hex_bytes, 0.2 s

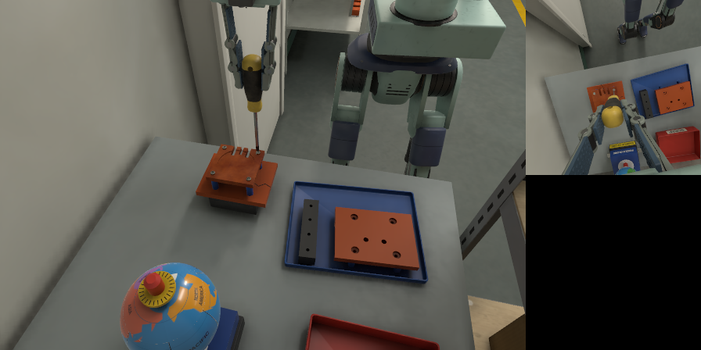R -27 313 497, -1 100 0, 98 1 -17, 31. Base. Camera 589, -2 75 66, 100 3 0

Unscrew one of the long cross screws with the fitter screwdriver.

80B8078017FA800D61D75800800800
